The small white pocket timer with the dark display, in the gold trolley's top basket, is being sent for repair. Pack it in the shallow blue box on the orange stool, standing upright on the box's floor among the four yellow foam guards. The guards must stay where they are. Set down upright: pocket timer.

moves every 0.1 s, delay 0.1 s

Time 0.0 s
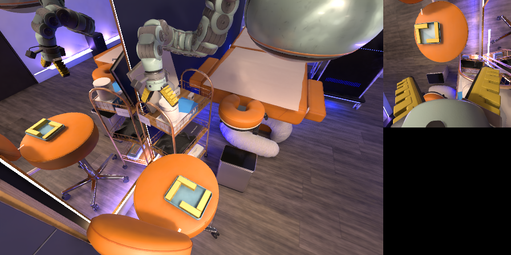C545 R469599379508597478409516538087e476559428

hold
R500497500
R500490500e500491500
R500482500e500482500
R499476500e500476500
R500474500e499476500
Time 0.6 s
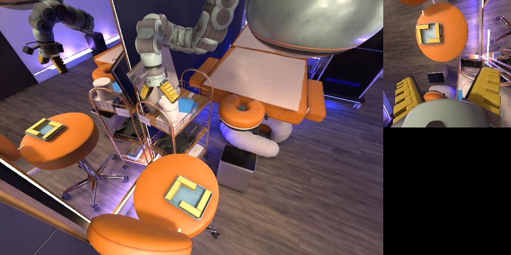C545 R469594379508597478409516538087e476555428

R500475500e499477500
R500479500e500479500
R500486500e503482501
hold
hold
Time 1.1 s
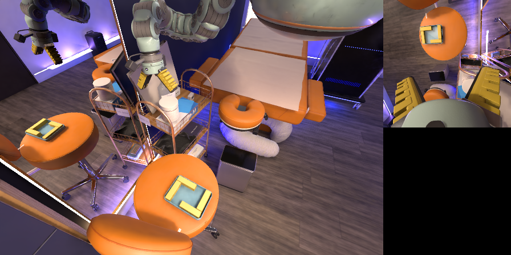C545 R469584379508597478409516538087e476544428

hold
hold
hold
R500500500
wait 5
R506513500501504500500
R512527501502508501500e517516502
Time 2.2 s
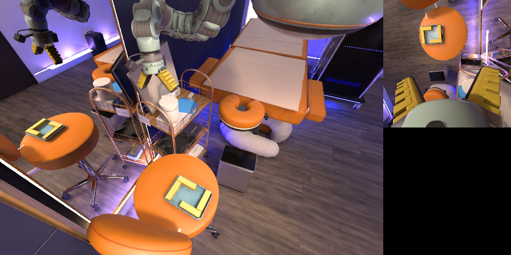C545 R469584379508597478409516538087e476544428

R519540502503512502500e526525501
R521545502502514503500e533531501
R523550504503516503500e538533501
R525552505503517503500e538531501
R526552507503518504500e534525503
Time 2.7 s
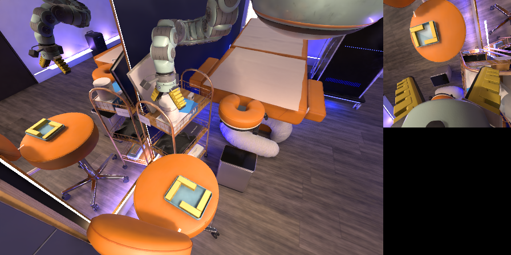C545 R477604380500598481418511557087e489556428

R526551508503518505500e529522504
R525546511503518506500
R523541513503517507500
R521536517503517507500
R520533519503517508500
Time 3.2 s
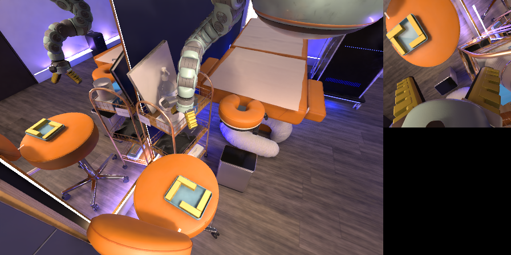C545 R490629384487598488439501579087e504568430

R520527523503517509500
R519523529503517509500
R516516534503517509477
R513509538503517510500e524504519
R510503541502517510500e521498522
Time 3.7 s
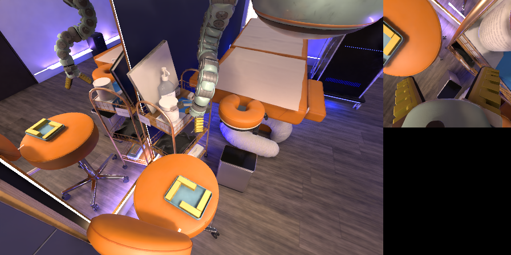C545 R501643397472596499466491594087e517577436

R507499544502516510500e522493524
R505496547501516509500
R504494549501516509500
R502492555501516509500e530480524
R501491556499516510500e529476524
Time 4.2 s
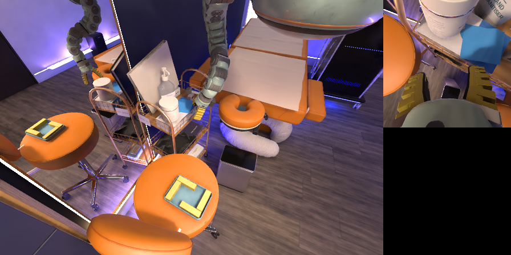C545 R505642420458590512497485599065e530572449

R499490558499517510500e526479524
R500491558498517509500
R499491557497517509500
R499492556496516509500
R498494553496515508500
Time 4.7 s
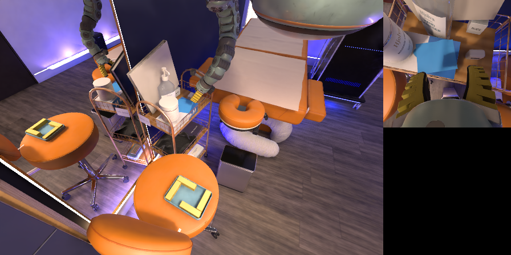C545 R504638450450583523529490595065e541562462

R497496543497512507500e488490521
R497497532498509506500
R497498518498506504500
R500499509e488495500
hold
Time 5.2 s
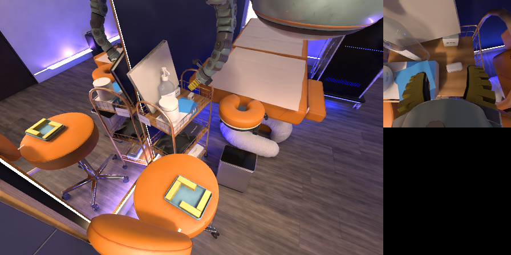C545 R503636470446579529547500588065e537557471

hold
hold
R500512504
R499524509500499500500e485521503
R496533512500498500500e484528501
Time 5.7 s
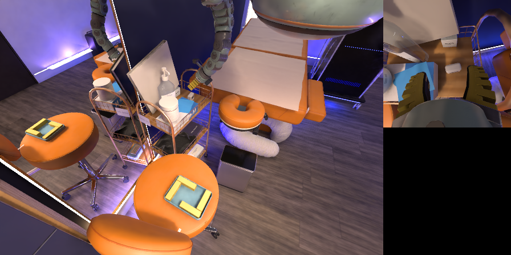C545 R503637471446579529548500588065e534557471

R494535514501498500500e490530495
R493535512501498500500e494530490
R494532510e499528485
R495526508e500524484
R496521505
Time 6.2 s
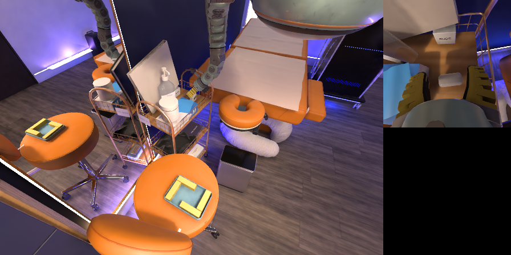C545 R499655477444578528544500590065e529573467

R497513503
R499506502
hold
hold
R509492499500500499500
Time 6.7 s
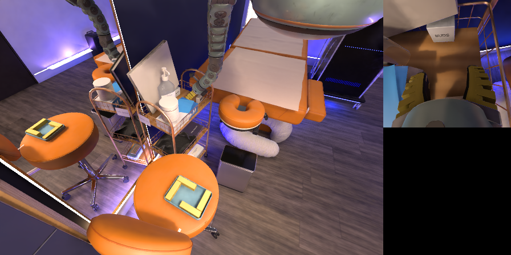C545 R497661478444578528545500590065e528578463

R517484498499501497500
R524481494497503495500
R525483487496505494500
R525485484496506494500
R520488487497505495500
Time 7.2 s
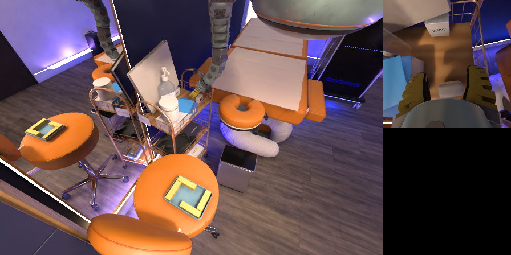C545 R506654476450582528548500588065e533570469

R511493494498503497500
R504498497
hold
hold
R503511501501501500500
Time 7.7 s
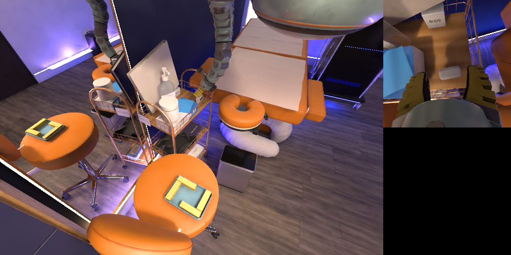C545 R512651472456585527553500585065e536566470

R504522501502502501500
R502525499
R499520501501501501500
R498511502
R500504500500501500500
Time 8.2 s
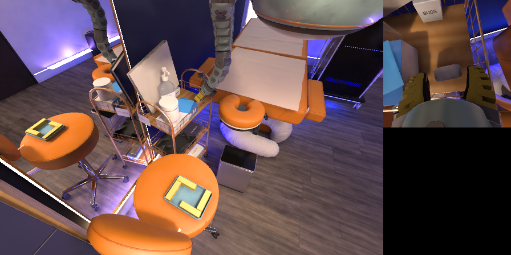C545 R512659473455584530554499584065e536574464

hold
hold
R498502501
R497503502500500500460
R497502502500500500460
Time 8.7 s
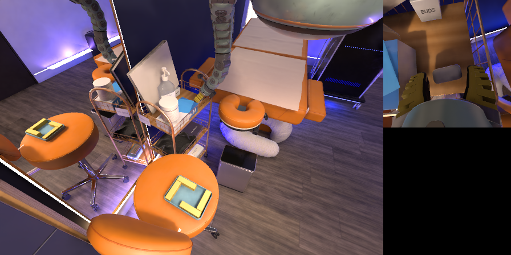C545 R512661473455584530555499584065e536575463

R499501501500500500460
hold
hold
R500500500500500500460
R500500500500500500460
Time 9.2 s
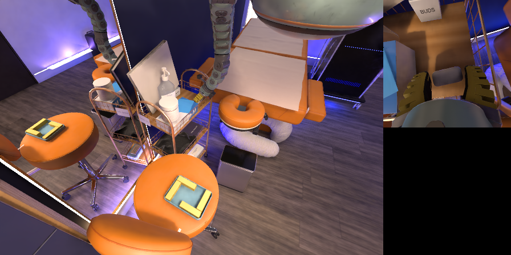C545 R511661473455584530555499584056e535576463

R500500500500500500490
R500498500500500500490
R501492499500500500490
R502483498
R502476494e502479513
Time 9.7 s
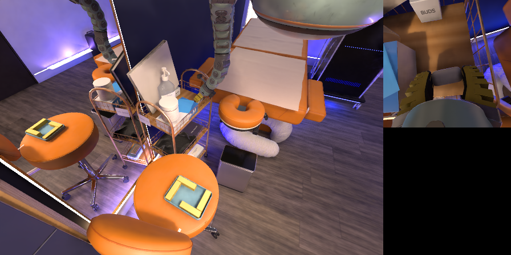C545 R511660473455584530555499584052e535575464

R502472490e504477511
R499473488
R500478488
R499488491
hold
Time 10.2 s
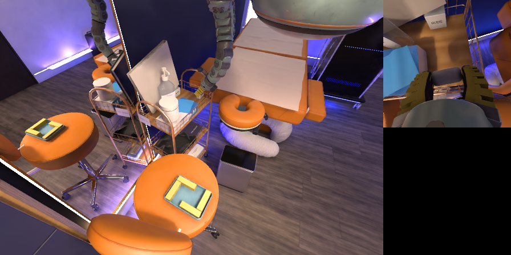C545 R512647468456584530555499584052e538564468

hold
hold
R495491491500498500500
R489483481500496501500
R483478469500492501500
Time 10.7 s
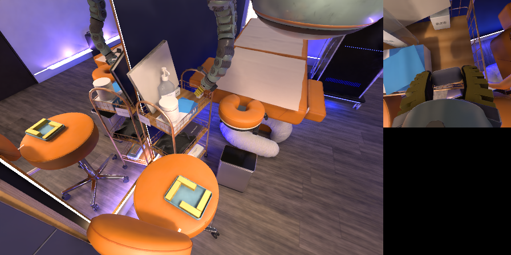C545 R511644465455584529553499585052e539563468

R483479460500489501500
R484481453501486501500
R487484448501484501500
R490489445500483501500
R493493444500482501500
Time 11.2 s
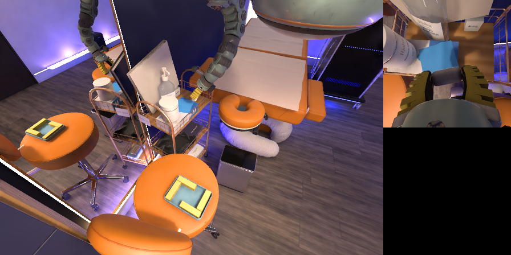C545 R504634443449584520534499594052e545560458

R495497444500481501500e511509470
R497499443500481500500
R498501442499481500500
R499502443499481500500e494517480
R500504444500481500500e491519481
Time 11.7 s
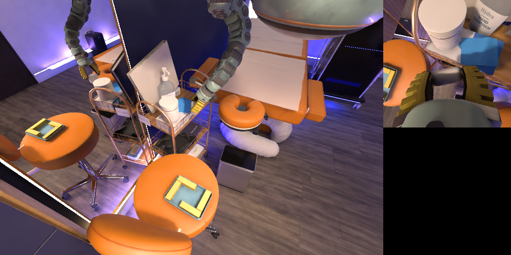C545 R503633414444583501501499600052e549565444

R502505444500481499500e487521480
R502506443500480499500
R502507444499480499500
R502506443499481499500
R502506443500481499500
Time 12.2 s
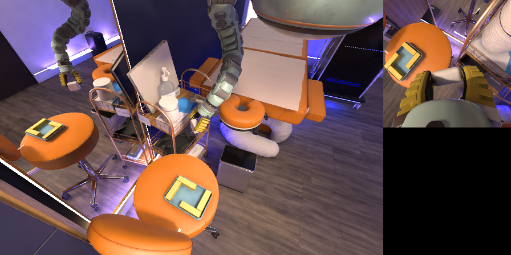C545 R504636385447583482467499595052e542575433

R502506444500480499500
R502506445500480499500
R501504444500481499500
R500504444500481499500
R498502447500482499500
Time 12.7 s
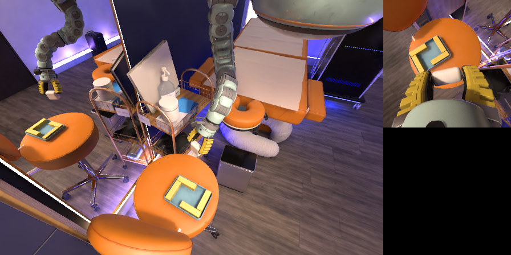C545 R505639356456584467438499578052e533583415

R497499451500483499500
R496496458500485499500
R495495468500489499500
R497497482500494499500
hold
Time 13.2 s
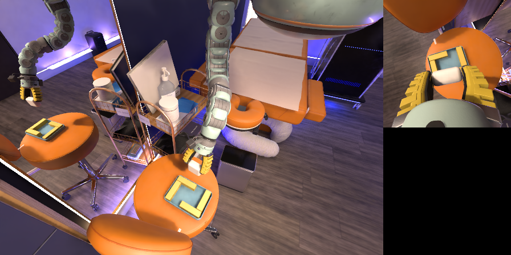C545 R503638334467584457420499560052e524584398

hold
hold
hold
R500504500e502505500
R500512500e502512500
R500520500e501519500
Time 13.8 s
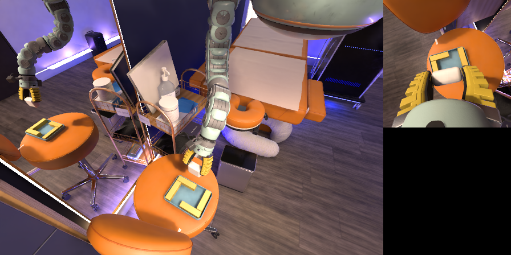C545 R503638334467584457420499560052e523584397

R500526500e501523500
R500528500e500525500
R500526500e500524500
R500523500e500523501
R500522500e500523501
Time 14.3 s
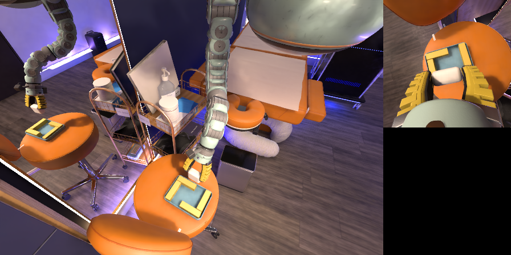C545 R503651334467584457420499560052e524596396

R501520500e500523502
R501514500e500519502
R500506500
hold
hold
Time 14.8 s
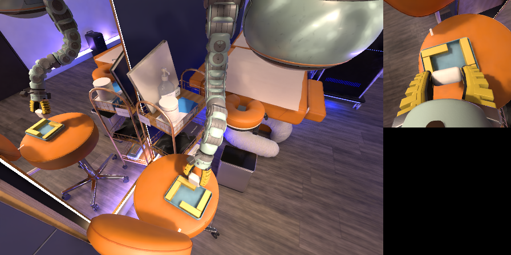C545 R503659334467584457420499560052e523606397

hold
R499501499
R495506494500498500500
R490513488500497500500
R486519485500496500500
